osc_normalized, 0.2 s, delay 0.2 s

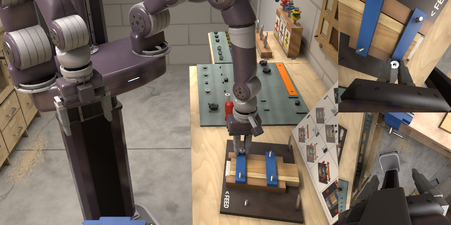R 321 -139 1162, 0 0 -100, 0 -100 0, 94. L 398 304 921, 0 0 -100, -48 -88 0, 22. Base. Camera 1030 -325 1630, -73 43 -54, 53 85 -4

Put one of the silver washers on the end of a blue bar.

[0.000, 0.000, 0.000, 0.000, 0.000, 0.000, -1.00, 0.000, 0.000, -0.004, 0.000, 0.000, 0.000, 0.75, 0.000, 0.000, 0.000]
